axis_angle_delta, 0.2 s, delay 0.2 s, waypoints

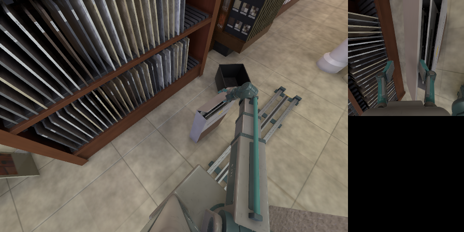R 646 406 652, 13 52 -84, -7 -84 -54, 60. Base. Camera -1 217 1421, 33 35 -88, 73 -68 0

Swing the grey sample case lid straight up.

position: 0.3 5.3 3.1; rotation: -0.32 -0.82 -0.47 11.4; gripper: 6.0
